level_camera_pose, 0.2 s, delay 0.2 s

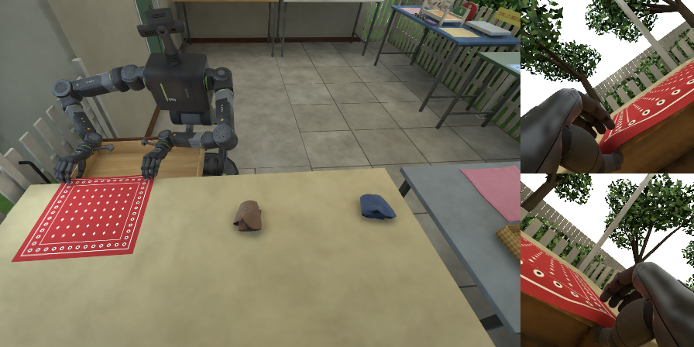R -778 776 683, -7 60 -79, -5 -80 -60, 32, tips 15 22 125, 21 68 125, 4 69 125, -13 67 122, -28 69 109. L -467 776 713, -6 60 -79, 5 80 60, 31, tips 15 -22 124, 21 -67 126, 4 -69 125, -12 -67 122, -27 -73 109. Base. Camera 902, 1 72 69, 100 -2 0
R305694421493560421495420440032t500500500i500500500m500500500r500500500l500500500 L383694428494560421505580560031t500500500i500500500m500500500r500500500l500500500 B500500500

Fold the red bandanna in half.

R305692422494560421495420440016t500508500i500492500m500492500r500490500l500492500 L383692430494560421505580560016t500493500i500510500m500508500r500510500l500508500
